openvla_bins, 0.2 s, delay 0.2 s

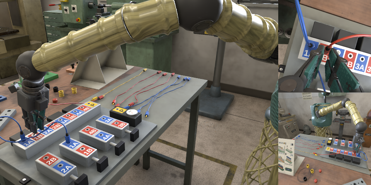R -359 109 820, -21 81 54, 54 -36 76, 14. Camera 548, -1 -91 -42

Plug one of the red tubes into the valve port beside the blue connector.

129 129 128 135 124 137 0
